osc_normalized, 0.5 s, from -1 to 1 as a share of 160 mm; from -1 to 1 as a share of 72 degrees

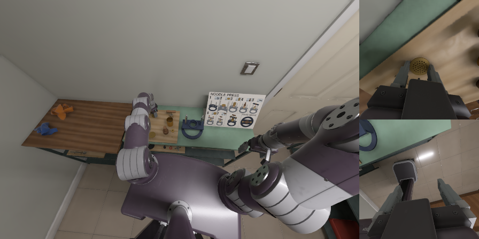R 258 -292 332, 0 0 -100, 0 -100 0, 94. L 547 382 27, -1 -1 -100, -61 -79 1, 48. Camera 9 16 931, 51 12 -85, 23 -97 0

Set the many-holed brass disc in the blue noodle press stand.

[0.000, 0.000, 0.000, 0.000, 0.000, 0.000, -1.00, -0.014, -0.016, 0.157, 0.000, 0.001, -0.007, -0.62]
